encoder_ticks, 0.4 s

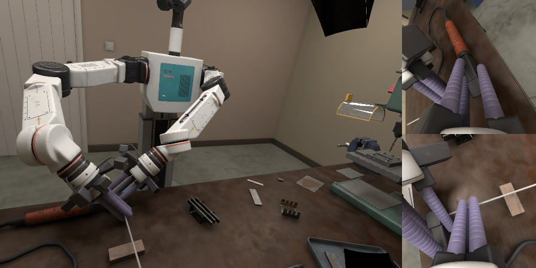R joints 83 56 86 64 112 75 -147, 748 -359 28, 23 64 -74, 81 30 51, 8. L joints 91 -23 52 35 3 -38 87, 680 -395 27, 9 -78 -62, -84 28 -47, 31. Torso joints 717. Camera 1195 -441 432, -81 48 -35, 46 88 14
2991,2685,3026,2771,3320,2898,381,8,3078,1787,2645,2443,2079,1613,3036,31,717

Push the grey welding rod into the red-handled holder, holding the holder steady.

2993,2674,3024,2753,3320,2908,377,0,3082,1791,2645,2455,2075,1630,3028,0,717
